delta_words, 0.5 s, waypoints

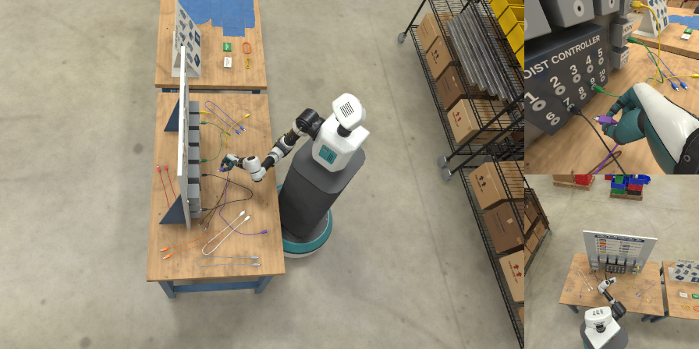R 1 1832 967, -53 81 -23, -38 2 93, 4, tips 15 32 124, 16 57 125, 7 45 63, -10 42 56, -22 42 51. Base. Camera 1968, 11 88 45, 99 -12 0

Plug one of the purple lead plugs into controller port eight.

R left 32 down 45 away 34 tipnear 1 cw 17 tipleft 8 close 4t502514496i503486495m500500500r500500500l501499501 B500500500
